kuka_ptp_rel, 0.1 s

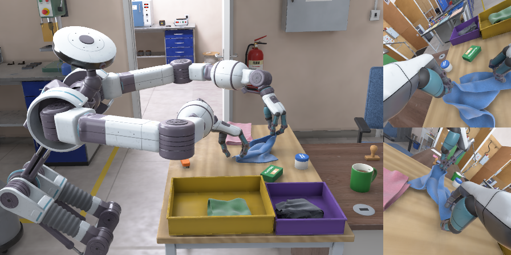R joints 127 27 -98 113 41 -91 101, 765 21 33, 18 -4 -98, 96 -22 18, 42, tips 21 27 153, 29 90 155, 6 89 155. L joints 130 32 -92 69 110 -54 -26, 947 78 106, 3 -5 -100, -53 85 -5, 0, tips 21 -49 153, 33 -56 153, 6 -66 154. Torso joints 277. Base. Camera 621 -1490 757, -3 93 -37, 100 2 -3

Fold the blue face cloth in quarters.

R: PTP_REL {A1 -0.07, A2 -0.02, A3 -0.02, A4 -0.02, A5 -0.07, A6 0.01, A7 0.01}
R: GRIP(42.7)
